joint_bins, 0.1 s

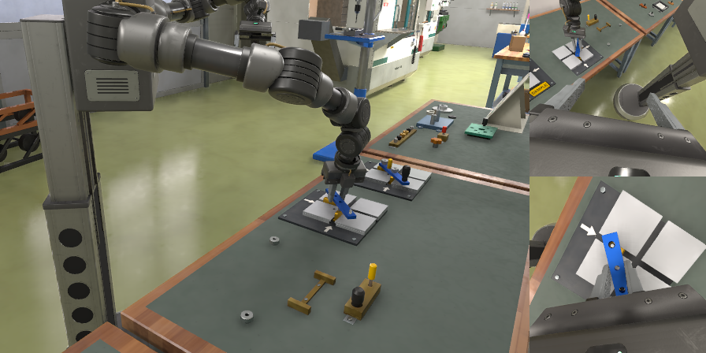R joints 82 17 -117 58 -47 21 -132, 631 -154 63, 0 33 -94, 100 2 1, 24. L joints 94 64 -75 107 -72 48 -131, 448 276 409, -15 -76 -63, -98 19 1, 110. Torso joints 873. Base. Camera 201 -1234 610, 18 90 -40, 98 -18 4

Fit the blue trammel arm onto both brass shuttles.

127 127 128 127 129 128 128 0 128 128 128 128 128 128 128 255 128 128 128 128
